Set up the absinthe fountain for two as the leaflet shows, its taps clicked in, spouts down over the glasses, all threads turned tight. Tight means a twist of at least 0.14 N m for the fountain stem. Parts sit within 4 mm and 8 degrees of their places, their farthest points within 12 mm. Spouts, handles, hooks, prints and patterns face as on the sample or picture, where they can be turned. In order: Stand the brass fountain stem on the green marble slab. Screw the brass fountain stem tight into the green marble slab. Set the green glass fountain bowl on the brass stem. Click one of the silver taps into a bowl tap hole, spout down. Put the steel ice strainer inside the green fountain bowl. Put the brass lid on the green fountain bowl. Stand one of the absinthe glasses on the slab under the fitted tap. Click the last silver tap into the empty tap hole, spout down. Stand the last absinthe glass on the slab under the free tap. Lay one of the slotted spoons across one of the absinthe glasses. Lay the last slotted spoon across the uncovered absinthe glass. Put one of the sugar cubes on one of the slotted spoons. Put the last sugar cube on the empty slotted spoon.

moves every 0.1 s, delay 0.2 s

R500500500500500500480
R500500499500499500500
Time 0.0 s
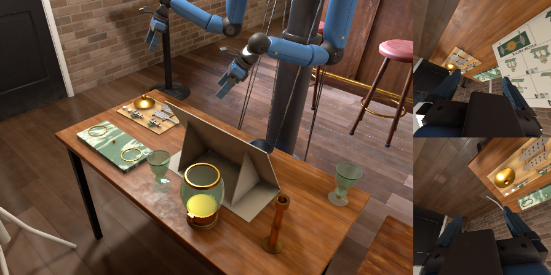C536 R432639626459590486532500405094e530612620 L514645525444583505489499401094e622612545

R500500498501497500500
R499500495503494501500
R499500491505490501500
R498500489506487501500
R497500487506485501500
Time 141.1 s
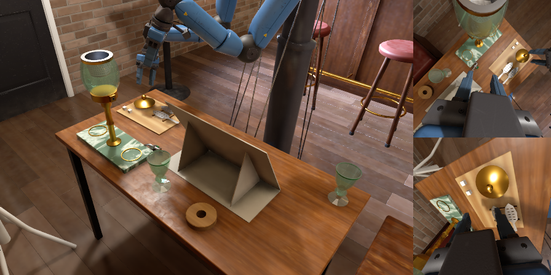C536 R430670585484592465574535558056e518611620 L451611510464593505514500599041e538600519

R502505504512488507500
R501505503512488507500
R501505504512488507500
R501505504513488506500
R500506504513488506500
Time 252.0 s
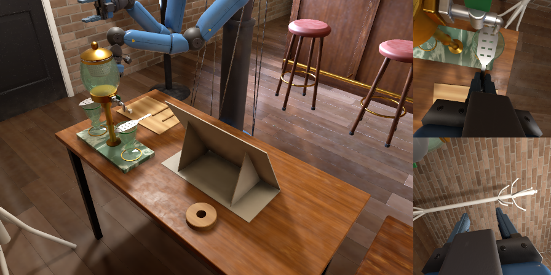C536 R378585573442500418500400500062e455639662 L399660543477594475426500567011e488614582

L500506500
hold
L500500500
hold
hold
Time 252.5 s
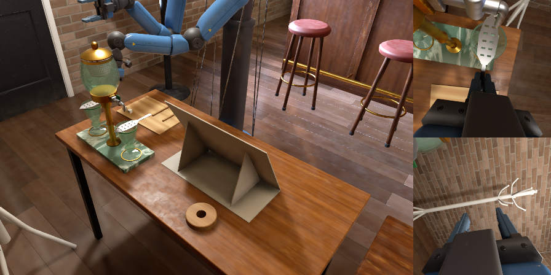C536 R378585573442500418500400500062e455639662 L399664543477594475426500567011e488615583

L500500500500500500525
hold
hold
hold
hold
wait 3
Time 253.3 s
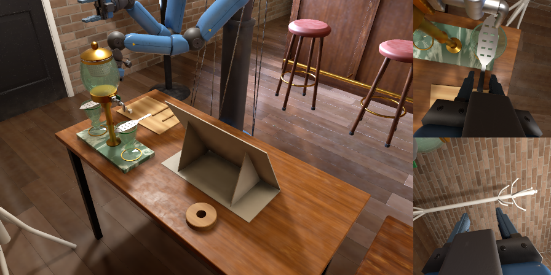C536 R378585573442500418500400500062e455639662 L399664543477594475426500567036e488615583

R502504501501500498478 L502495502
R503510501501500496500 L503488503
R505519501502500492500 L505479506
R508528502504499488500 L508472508
R510535502505499485500 L512473509500501500500
R511540503505499483500 L517478509500503500500
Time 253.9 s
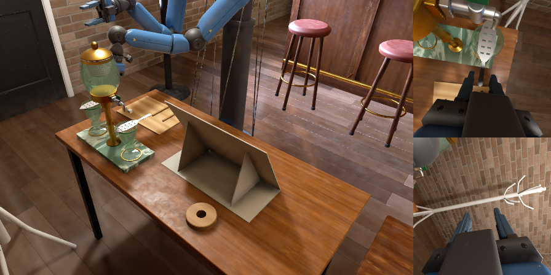C536 R379592574443508418490401497047e457639663 L400657545477594475426500567036e489616583

R512543503506499483500 L527490508500505500500
R513543503506499483500 L537503506499507500500
R514542503506500482500 L543513505499508500500
R514542504506500482500 L546519504500509500500
R513541504506499482500 L546522503500509500500
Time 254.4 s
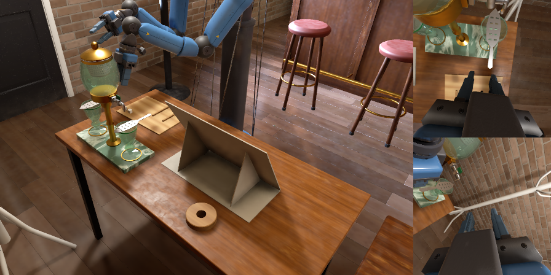C536 R386614575451533420460409487040e462640667 L415652549474593476432500574036e499624586

R513542504506499482500 L545522504500509500500
R513542504506499482500 L545522504499509500500
R513542504506499482500 L544522504499509501500
R513540504506499483500 L539519503500507501500
R514540504506499483500 L532515503500506500500
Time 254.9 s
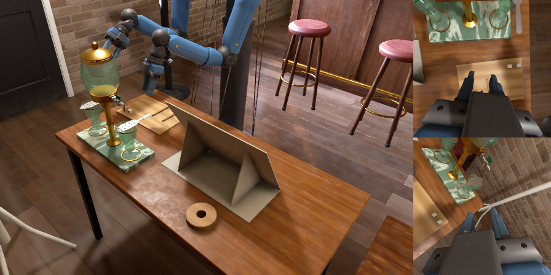C536 R393638577468556424432430477040e464641670 L440663551469593480446500584036e524637592

R514541504506499482500 L522510502500504500500
R513541504506500482500 L513506501500502500500
R513540503506500482500 L506502501
R514539503505499482500
R514540502505499483500 L500500500
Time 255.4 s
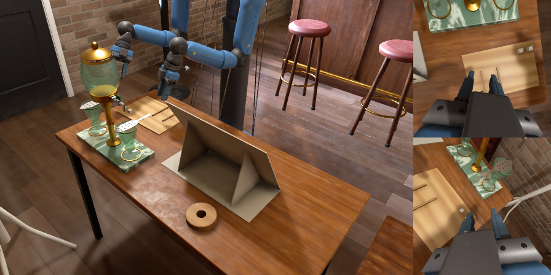C536 R401661580490572431413460470040e464641671 L453670552466593483453500588036e540641597

R513539501506499483500
R512534499506499484500
R509528498504499487500 L500500500500501500500
R507520498503500491500
R504511498502500495500
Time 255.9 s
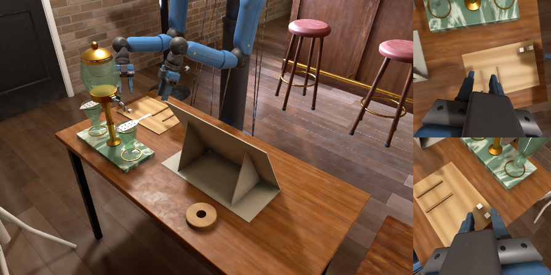C536 R408681580516577439406492466040e460640667 L454670552467593483454500589036e540641598

R502505498501500498500
hold
R500499500500500500500
hold
hold
R499500500500498500500
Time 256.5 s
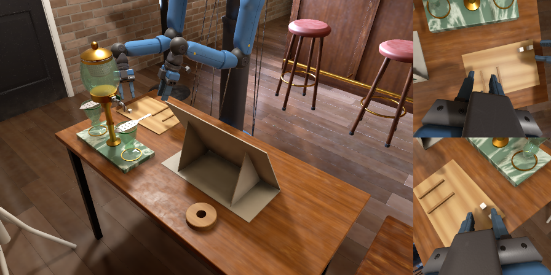C536 R409686579521578441406500466040e458640665 L454670552466593483454500589036e540641598

R498500499500496500500
R497499498500492500500
R496499498500488500500
R495498498500485500500
R494498498501483500500
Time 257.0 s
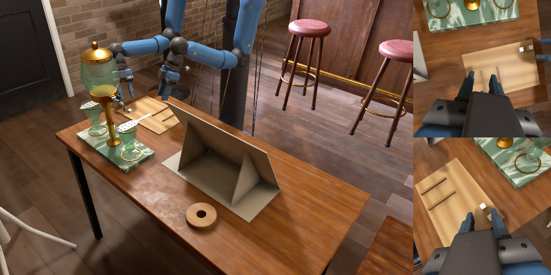C536 R408686578527578443409500458040e455639663 L454670552466593483454500589036e540641598

R494499498501484500500
R495500498500487500500
R498501498500491500500
R500501499500494500500
hold
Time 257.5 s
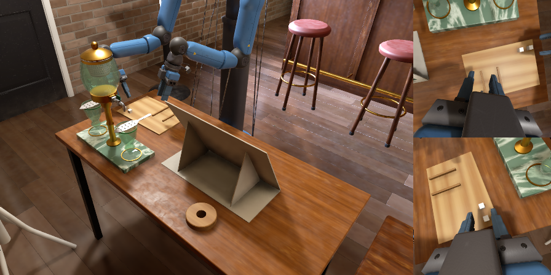C536 R405686577541578453425500434040e444635655 L453670552466593483454500589036e540641598

hold
hold
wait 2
R501502499500499500500
R502504497500497500500
R503507495500494500500
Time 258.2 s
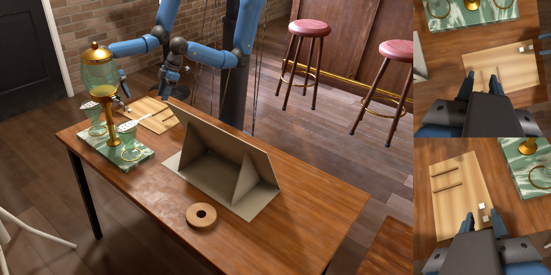C536 R405686577543578454427500432040e442634654 L453670552466593483454500589036e540641598

R505511493500492501500
R508515491500493501500
R510517490500495500500
R510516491500497500500
R508512493
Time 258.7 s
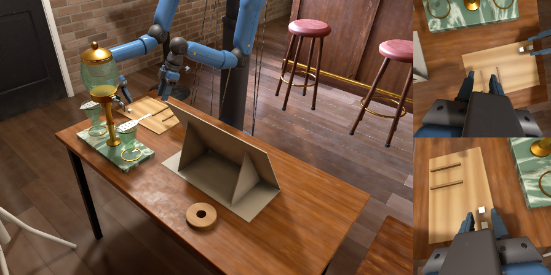C536 R408692573548578459435500424040e440632649 L453670552466593483454500589036e540641598

R506509496
R503505498
R502503499
R501501499
hold
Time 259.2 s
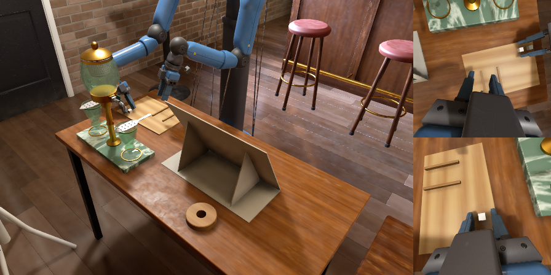C536 R412698570548578460437500423040e439631647 L454670552466593483454500589036e540641598

R500499500500500500473
hold
hold
hold
hold
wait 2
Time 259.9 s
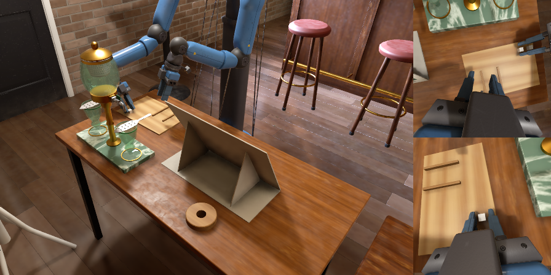C536 R412698570548578460437500423022e439631647 L453670552466593483454500589036e540641598

hold
R500496500 L500498500499500501500
R500491500 L499495499498500503500
R500484500 L499491498497500506500
R500478501 L499487497496500508500
R500475500 L498484496494500511500
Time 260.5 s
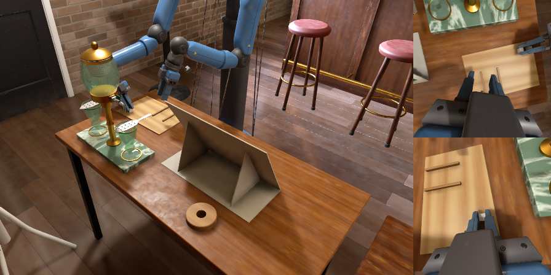C536 R412696570548578460437500423016e440631647 L453669552465592482454500589036e541641598

R500475500 L497481496493499513500
R501481500 L498479496493499514500
R501489500 L498479495493500514500
R500495500 L498482496494500512500
L498485497495500510500
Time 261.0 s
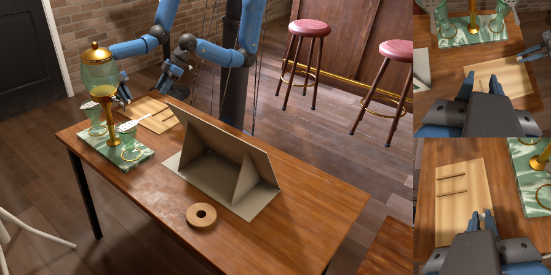C536 R412684570548578460437499423016e441632648 L452660550447580472453500588036e549641602

R500500500 L499490498496500507500
L500494499497500504500
L500497499
hold
hold
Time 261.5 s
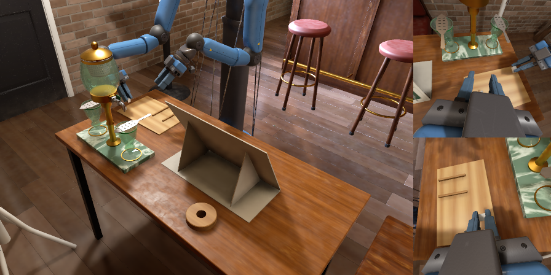C536 R412683570548578460437500423016e441632648 L451653548434567466454500589036e555641606

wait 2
B500499500
B500494504
B499484510
B499472516
B498462521
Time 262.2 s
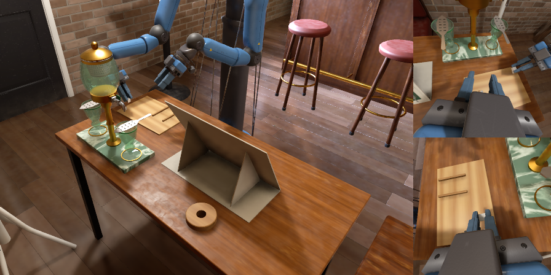C536 R412683570548578460437500422016e441632649 L451652548434567465453500588036e555641606

B498455525
B498450528
B499447530
B499448531
B499452529
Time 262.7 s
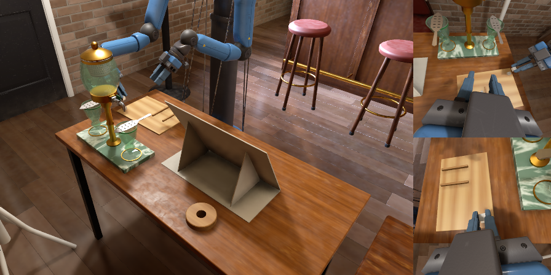C536 R404683576552578464444500417016e426632657 L445652558438567460446500584036e543641624

B499457526
B499464521
B499473516
B499484509
L502500499 B499494504
